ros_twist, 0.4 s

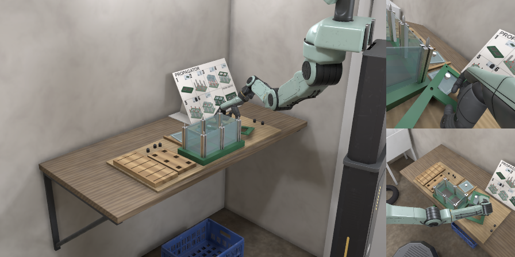R 646 -410 901, -3 19 -98, 98 19 0, 20, tips 22 29 129, 23 84 130, 8 52 90, -13 49 80. Base. Camera -345 1640 1913, 46 -79 -41, -86 -50 0

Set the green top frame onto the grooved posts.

twist: {linear: {x: 0.000, y: 0.005, z: -0.024}, angular: {x: -0.01, y: -0.03, z: 0.00}}
gripper: {position: 0.020}
thumb: {thumb_x: 0.000, thumb_y: 0.000, thumb_z: 0.000}
index: {index_x: 0.000, index_y: 0.000, index_z: 0.000}
middle: {middle_x: 0.000, middle_y: 0.000, middle_z: 0.000}
ring: {ring_x: 0.000, ring_y: 0.000, ring_z: 0.000}
cmd_vel: {linear: {x: 0.000, y: 0.000}, angular: {z: 0.000}}
